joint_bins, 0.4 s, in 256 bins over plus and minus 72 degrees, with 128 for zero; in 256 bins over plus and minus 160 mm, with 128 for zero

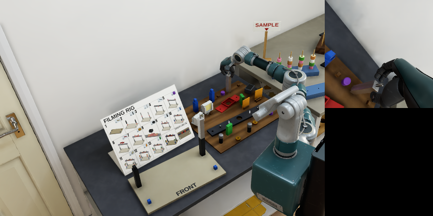R joints 95 61 -93 54 80 -53 -1, 667 -557 896, 2 -21 -98, 99 -11 4, 32, tips 15 23 124, 24 71 125, 7 70 126, -10 40 66, -22 39 59. Torso joints 558. Base. Camera -286 852 2085, 57 -52 -64, -73 -67 -11

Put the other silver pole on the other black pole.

129 128 122 128 131 132 129 44 128 132 128 128 123 128 128 122 128 128 128 128 128 128 128 128 128 128 128
